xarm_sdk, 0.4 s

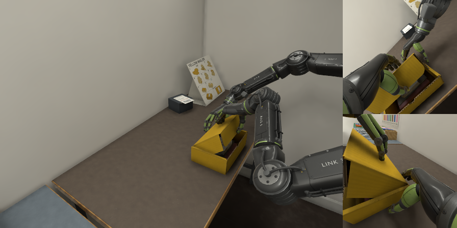R 583 -114 849, -22 47 -85, 74 65 17, 96, tips 15 -12 123, 21 106 124, 4 107 126, -13 107 122, -28 104 102. L 511 -43 935, 18 -5 -98, -93 30 -19, 68, tips 15 -5 124, 21 -89 126, 4 -88 125, -13 -88 121, -28 -90 109. Base. Camera 298 720 1396, 49 -73 -46, -84 -54 -4
right.set_servo_cartesian([582.7, -114.0, 849.1, 168.6, -29.4, 137.3])
right.set_gripper_position(850)
right.move_thumb(15.4, -11.9, 122.8)
right.move_index(21.4, 105.9, 123.9)
right.move_middle(4.4, 106.6, 125.6)
right.move_ring(-12.8, 107.0, 121.7)
right.move_little(-28.2, 104.2, 102.3)
left.set_servo_cartesian([510.7, -42.8, 935.0, -169.0, 0.4, -107.8])
left.set_gripper_position(601)
left.move_thumb(15.2, -5.2, 124.2)
left.move_index(20.8, -88.6, 125.5)
left.move_middle(3.6, -87.6, 125.3)
left.move_ring(-12.9, -87.5, 121.5)
left.move_little(-27.7, -90.0, 109.0)
base.move(0.0, 0.0, 0.0)

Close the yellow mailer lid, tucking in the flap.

right.set_servo_cartesian([582.9, -114.3, 849.1, 168.6, -29.4, 137.3])
right.move_thumb(15.8, -11.3, 123.4)
right.move_index(21.3, 106.2, 123.9)
right.move_middle(4.4, 106.7, 125.6)
right.move_little(-27.5, 104.3, 102.7)
left.set_servo_cartesian([510.7, -42.8, 934.5, -169.2, 0.4, -107.8])
left.set_gripper_position(462)
left.move_thumb(14.0, -11.2, 124.2)
left.move_index(21.5, -83.1, 126.1)
left.move_middle(3.7, -87.8, 125.3)
left.move_ring(-12.9, -87.7, 121.5)
left.move_little(-27.8, -90.0, 109.1)
base.move(0.1, 0.2, 0.0)
